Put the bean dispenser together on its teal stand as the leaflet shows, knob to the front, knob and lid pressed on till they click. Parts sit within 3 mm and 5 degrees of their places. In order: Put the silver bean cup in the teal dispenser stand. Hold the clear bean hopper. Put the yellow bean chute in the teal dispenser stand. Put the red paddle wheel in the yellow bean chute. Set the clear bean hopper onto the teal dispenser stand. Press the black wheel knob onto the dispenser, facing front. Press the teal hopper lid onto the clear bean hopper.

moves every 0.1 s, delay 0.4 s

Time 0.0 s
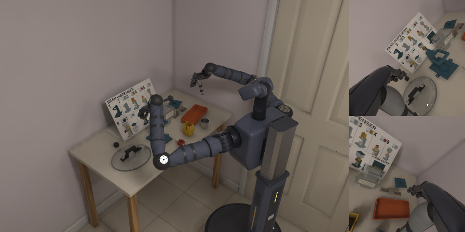C535 R539784734500600500445500584096t515488623i521606624m504606625r487607622l472604602e627765726 L467781640500600500555500416096t515512623i521394624m504394625r487393622l472396602e488784559

hold
R500498500 L500498500
R500492500e500492500 L500492500e500492500
R500485500e500484500 L500485500e500484499
R501478500e500479500 L501478500e499480502
R501474500e499477499 L501473500e498481506
R500475500e499478499 L500475500e499480504
R500480500e500480500 L500480500e500481501
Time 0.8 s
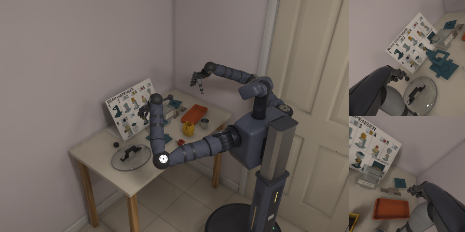C535 R539780734500600500445500584096t515488623i521606624m504606625r487607622l472604602e627761726 L467778640500600500555500416096t515512623i521394624m504394625r487393622l472396602e488781559

R500480500e500480500 L500480500e500480500
R501480500e500480500 L501480500e500479499
R501482500e500482500 L501482500e500481499
R501483500e500483500 L501483500e500483500
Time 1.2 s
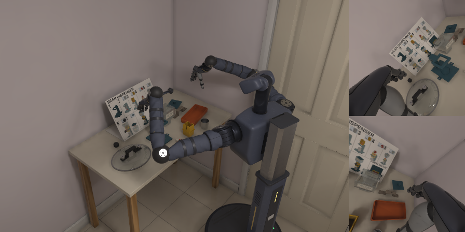C535 R539770734500600500445500584096t515488623i521606624m504606625r487607622l472604602e627752726 L467768640500600500555500416096t515512623i521394624m504394625r487393622l472396602e487772560

R500483500e500483500 L500483500e500484501
R500483500e500483500 L500483500e500483500
R500485500e500484500 L500484500e501483499
R500485500e500484501 L500485500e501483498
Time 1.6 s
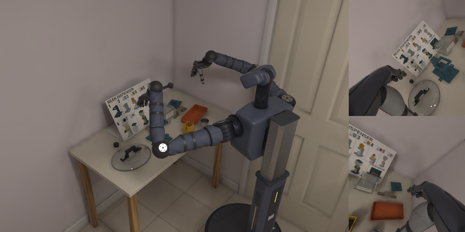C535 R539763734500600500445500584096t515488623i521606624m504606625r487607622l472604602e627746726 L468761640500600500555500416096t515512623i521394624m504394625r487393622l472396602e487766560

R500489500e501486501 L500489500e503480493
R500495500 L500495500
hold
L500500500
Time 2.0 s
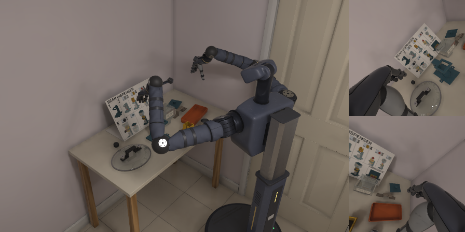C535 R539755734500600500445500584096t515488623i521606624m504606625r487607622l472604602e627737726 L467753640500600500555500416096t515512623i521394624m504394625r487393622l472396602e487757560

R500499500
hold
hold
Lr500502501
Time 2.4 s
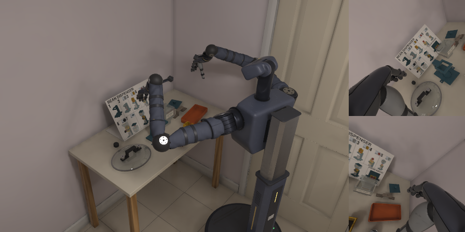C535 R539754734500600500445500584096t515488623i521606624m504606625r487607622l472604602e627735726 L467752640500600500555500416096t515512623i521394624m504394625r487393622l472396602e488754558

Li501500500m501500500r500525500l501510505
Li502500500m502500500r501555484l504540505
Li502500500r502559458l507562483
Lr502538446l506552457
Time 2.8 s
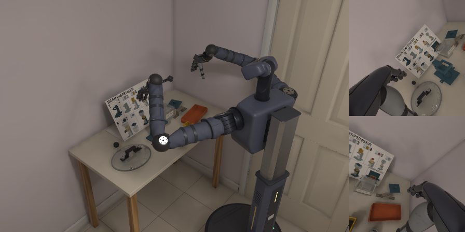C535 R539754734500600500445500584096t515488623i521606624m504606625r487607622l472604602e627735726 L467751640500600500555500416096t515512623i521394624m504394625r488393622l472396602e488754558

Lr501513462l503524456
Ll500502475
Lr500500496l500499491
L502502503t500496501i501508501m500505500l500499496
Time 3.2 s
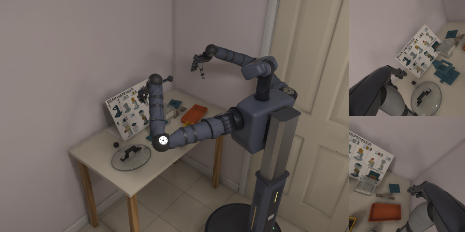C535 R539754734500600500445500584096t515488623i521606624m504606625r487607622l472604602e627735726 L467752640500600500555500416096t515512623i523394624m506394625r489459583l478458587e488754558

L510509513503498499500
L519518525505495497500t500496501m500505500
L525524533508492496500t500494501m500505500
L527527537511490495500t500493501i500503500m500503500r500500499
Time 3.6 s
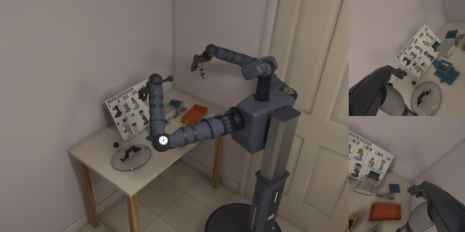C535 R539754734500600500445500584096t515488623i521606624m504606625r487607622l472604602e627735726 L468752641500600500555500416096t515511623i523397625m506395625r490460566l478461561e488754559

L528529538512490494500t500483502i499508501m500507500r500500497l501500498
L529529537512490494500t500497500i500502500m500503500r501500500l501500500
L530529536511489494500t500504499i500497500m501500500
L531530535511489494500
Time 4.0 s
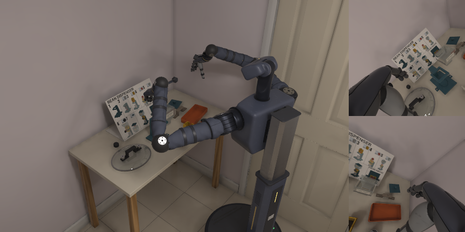C535 R539754734500600500445500584096t515488623i521606624m504606625r487607622l472604602e627735726 L477761654505599512564506423087t515504625i524403625m506402625r490460566l478461560e487758562

L532531533512489494500m500498500
L533531531512489494500
L534531529512490494500
L536532528511490495500
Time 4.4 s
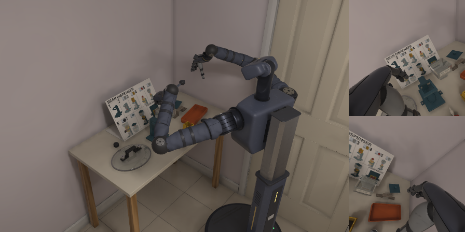C535 R539754734500600500445500584096t515488623i521606624m504606625r487607622l472604602e627735726 L490774671510595529576512436084t515502625i524403626m507403625r491460566l479461560e487769571

L537533526511489495500
L538534524511489494500
L539534522511489494500
L541534519512489495500
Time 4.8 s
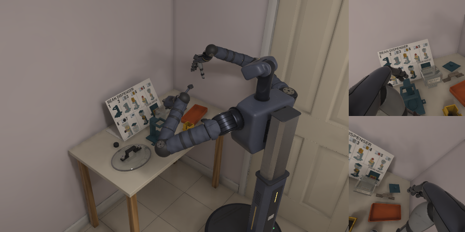C535 R539754734500600500445500584096t515488623i521606624m504606625r487607622l472604602e627735726 L505788684512588547586515451086t515504624i524403626m506403625r491460566l479461560e491785583

L542535517512489495500
L542535515512489494500
L542535515512490494500e544532509
L541536515511490495500e544527507
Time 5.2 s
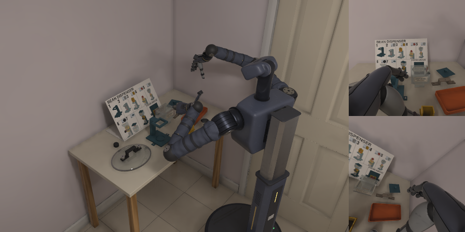C535 R539754734500600500445500584096t515488623i521606624m504606625r487607622l472604602e627735726 L521802695510577563594514468086t515504624i524403626m506403625r491460566l479461560e503804593

L540537516511489495500e546524507
L539539516511489494500e547522507
L536540518512489494500e544518508
L530541520511490495500e540513511
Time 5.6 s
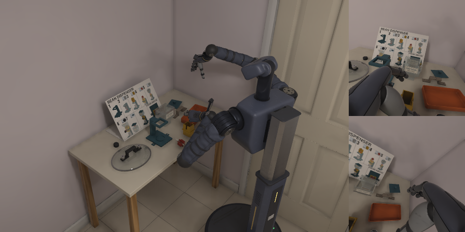C535 R539754734500600500445500584096t515488623i521606624m504606625r487607622l472604602e627735726 L539817702505565576598509485086t515504624i524403626m506403625r491460566l479461560e522819598

L519539521508493496500e529506512
L508534519505496497500e518502511
L502520511
hold
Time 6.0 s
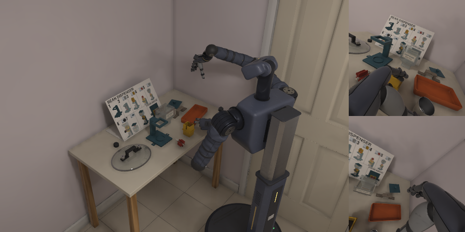C535 R539754734500600500445500584096t515488623i521606624m504606625r487607622l472604602e627735726 L554834710497551586600502502086t515504624i524403626m506403625r491460566l479461560e542827602

hold
hold
L499500500
hold
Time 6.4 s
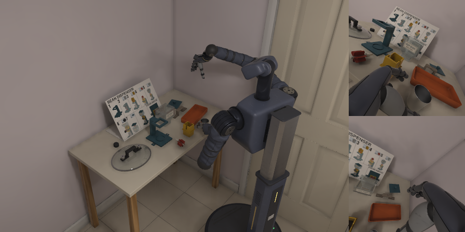C535 R539754734500600500445500584096t515488623i521606624m504606625r487607622l472604602e627735726 L556843716495547588600500506086t515504624i524403626m506403625r491460566l479461560e547827605

L499500501
hold
hold
L500501502t500499500m500501500
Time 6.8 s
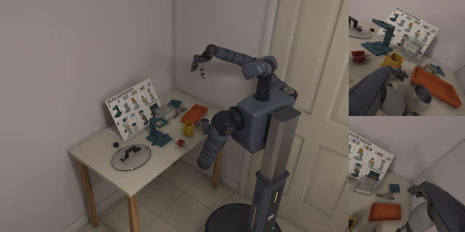C535 R539754734500600500445500584096t515488623i521606624m504606625r487607622l472604602e627735726 L556843716495547588600500506086t515504624i524403626m506403625r491460566l479461560e546827605

L499504511t500495500i500504500m500505500
L498507521
L498509524500499501500t500495500i500504500m500505500
L499509522t500495500i500504500m500505500
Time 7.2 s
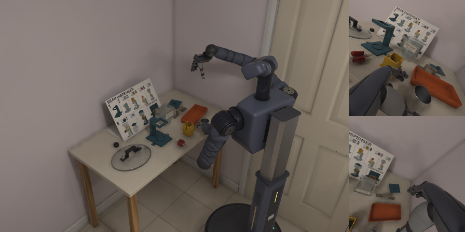C535 R539754734500600500445500584096t515488623i521606624m504606625r487607622l472604602e627735726 L556843716495547588600500506086t515504624i524403626m506403625r491460566l479461560e546827605

L500507516500500500500t500495500i500504500m500505500
L499504510t500495500i500504500m500505500
L500502505t500496500i500504500m500505500
L500501501t500496500i500504500m500505500
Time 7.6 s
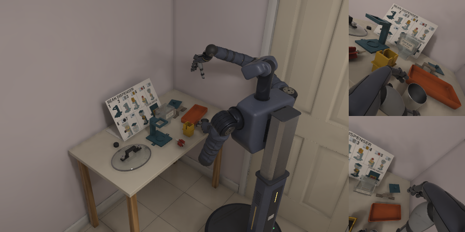C535 R539754734500600500445500584096t515488623i521606624m504606625r487607622l472604602e627735726 L555847725494547588600501506074t515497624i524408626m506409625r491460566l479461560e550826613

L500500500t500496500i500504500m500505500
Lt500496500i500504500m500505500
Lt500496500i500505500m500505500
Lt500496500i500504500m500505500
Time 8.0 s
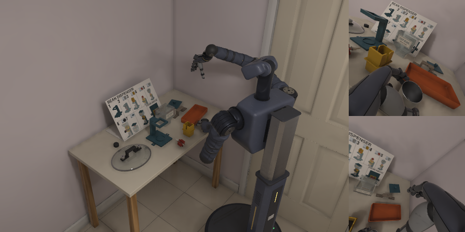C535 R539754734500600500445500584096t515488623i521606624m504606625r487607622l472604602e627735726 L555848728494547588600500506063t515492624i524413626m506415625r491460566l479461560e550825615

Lt500496500i500505500m500502500
Lt500501500i500505500m501500500
Lt499500500i500500499m500501500
Lt500494499i500501499m500504499r499500499l500500499
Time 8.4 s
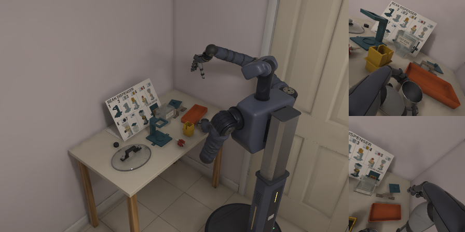C535 R539754734500600500445500584096t515488623i521606624m504606625r487607622l472604602e627735726 L555848728494547588600500506053t515488624i524419626m506421626r491460566l479461560e550825615

Lt501487499i499504500m500506499r499500497l500500497
Lt501484498i499507500m500507498
Lr500500497
Lt501485498i500508499m500509498r500500497l501499498
Ll501499498
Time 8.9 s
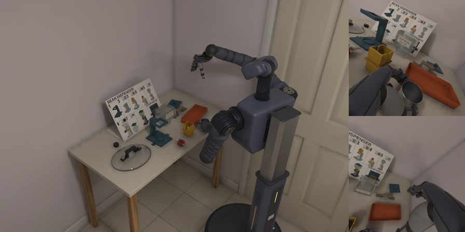C535 R539754734500600500445500584096t515488623i521606624m504606625r487607622l472604602e627735726 L555848728494547588600500506052t515488624i524420625m506421625r490460565l479461559e550825615

L501500499r500500497l501499498
Lr500499497l500500498
hold
Lr500499497l500500498
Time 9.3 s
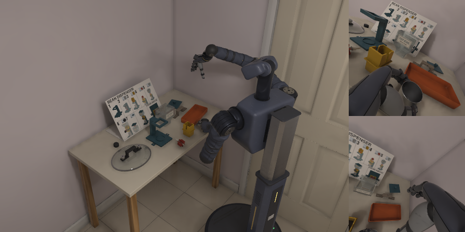C535 R539754734500600500445500584096t515488623i521606624m504606625r487607622l472604602e627735726 L555848728494547588600500506050t515487624i524421625m506422625r490460562l479460556e550825615

hold
L500493500e496499502
L500480500r500499499l500499498e494498503
L496467497e491499499
L490458491500501500500e487499495
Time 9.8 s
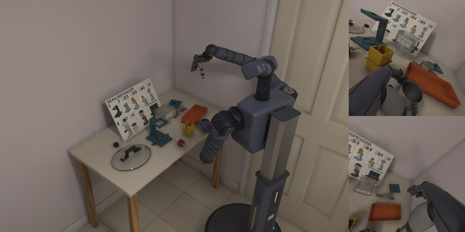C535 R539754734500600500445500584096t515488623i521606624m504606625r487607622l472604602e627735726 L555848728494547588600500506050t515487624i524421625m507422625r490459558l478459553e551825615

L484455483500502500500r499498499e480499489
L477456477500502500500e474498483
L471460472500503500500e470497478
L468463469501503500500e468495474
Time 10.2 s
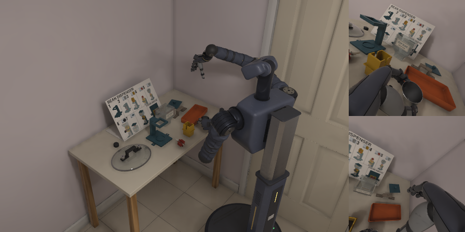C535 R539754734500600500445500584096t515488623i521606624m504606625r487607622l472604602e627735726 L554838727495547588600500506050t515487624i524421625m507422625r490458556l478458551e547825615

L467467467501503500500e467492472
L466470466500503500500e466489469
L464474466500503500500e465486465
L462479465500503500500e464481459
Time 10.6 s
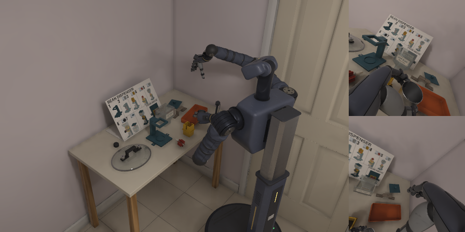C535 R539754734500600500445500584096t515488623i521606624m504606625r487607622l472604602e627735726 L544820717498547588600500502050t515487624i524421625m507422625r489457556l478458551e534824606

L459486463500503500500e464476451
L457493463500503500500e465469444
L457501464500503500500e469462440
L457509465501503500500e475456440
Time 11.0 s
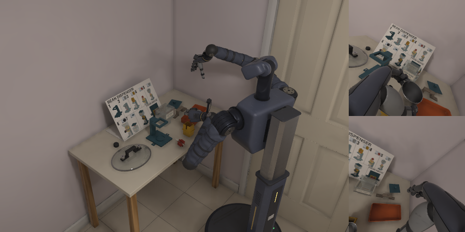C535 R539754734500600500445500584096t515488623i521606624m504606625r487607622l472604602e628735726 L529807702503547588600500497050t515487624i524421625m507422625r489457556l478458551e519817590

L458516467501503500500e481453443
L458521469500503500500e486452452
L459527471499503500500e492457462
L460531474500503500500e501473470
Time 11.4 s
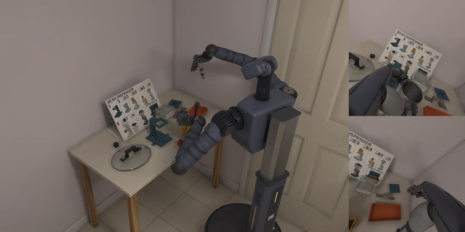C535 R539754734500600500445500584096t515488623i521606624m504606625r487607622l472604602e628735726 L513805688506547588600500493050t515487624i524421625m507422625r489457556l478458551e508806572

L461534480500503500500e512497479
L461538487500502500500e517514489
L466539501500502501500
L475537520
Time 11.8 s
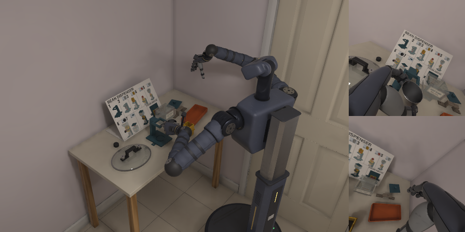C535 R539754734500600500445500584096t515488623i521606624m504606625r487607622l472604602e627735726 L493816673511547588599500487050t515487624i524421625m507422625r489457556l478458551e503784548

L487530538
L499521548
L506513548
L508508539
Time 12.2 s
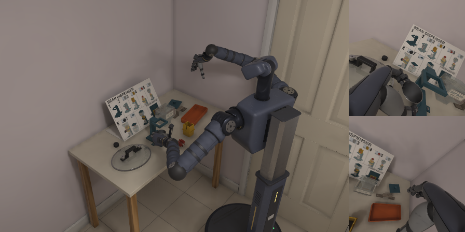C535 R539754734500600500445500584096t515488623i521606624m504606625r487607622l472604602e628735726 L478832670515547587599500483050t515487624i524421625m507422625r489457556l478458551e508793550

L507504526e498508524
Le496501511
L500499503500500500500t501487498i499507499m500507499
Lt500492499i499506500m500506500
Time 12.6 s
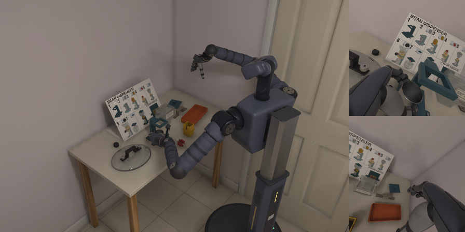C535 R539754734500600500445500584096t515488623i521606624m504606625r487607622l472604602e628735726 L477841689515547587599500483050t515487624i524421625m507422625r489457556l478458551e509805567

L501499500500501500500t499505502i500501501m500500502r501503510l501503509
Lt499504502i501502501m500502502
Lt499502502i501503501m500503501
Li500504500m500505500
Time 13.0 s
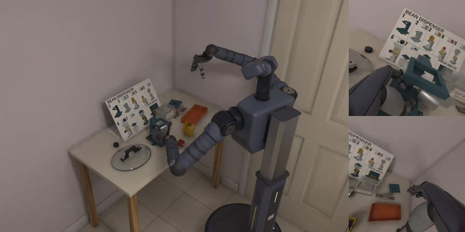C535 R539754734500600500445500584096t515488623i521606624m504606625r487607622l472604602e627735726 L478842693515547587599500484026t516471622i523429624m506431623r489457556l478458551e508806570

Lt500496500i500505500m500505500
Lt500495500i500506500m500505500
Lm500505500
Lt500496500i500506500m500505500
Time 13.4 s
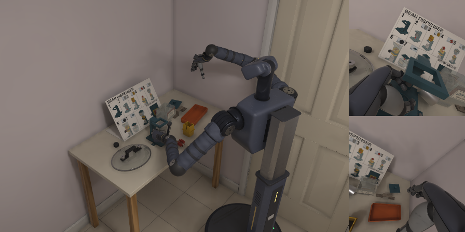C535 R539754734500600500445500584096t515488623i521606624m504606625r487607622l472604602e627735726 L478842693515547587598500483025t515473624i524433626m506435625r490460565l479461559e508805570

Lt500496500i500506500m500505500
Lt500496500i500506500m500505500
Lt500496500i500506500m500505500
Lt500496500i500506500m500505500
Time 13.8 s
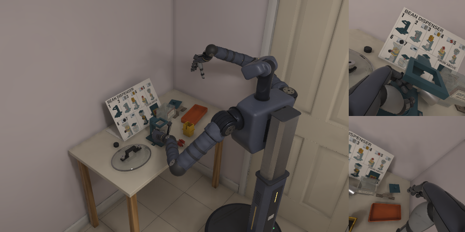C535 R539754734500600500445500584096t515488623i521606624m504606625r487607622l472604602e627735726 L478842693515547587599500483014t515468624i524439626m506441625r490460566l479461560e508805570

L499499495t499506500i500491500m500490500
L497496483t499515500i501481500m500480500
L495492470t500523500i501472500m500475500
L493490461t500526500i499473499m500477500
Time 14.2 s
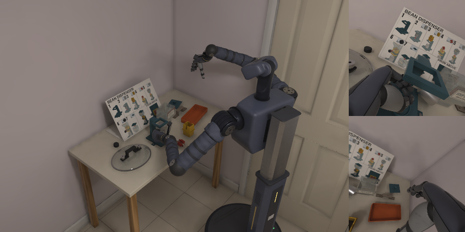C535 R539754734500600500445500584096t515488623i521606624m504606625r487607622l472604602e627735726 L478842693515547587599500483002t516464624i524446626m506447626r490460566l479461560e508805570

L492486459t500523500i499478499m500477500
L493480460
L494474465
L495467472i500498500
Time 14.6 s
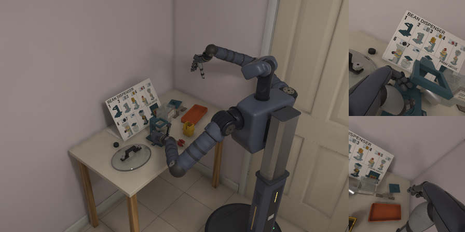C535 R539754735500600500445500584096t515488623i521606624m504606625r487607622l472604602e627735726 L477840687515547587599500483032t515476625i525429626m506430626r490460566l479461560e507802563

L496463480e494465479
L498464489e495472486
L500472496e495480493
L500485499
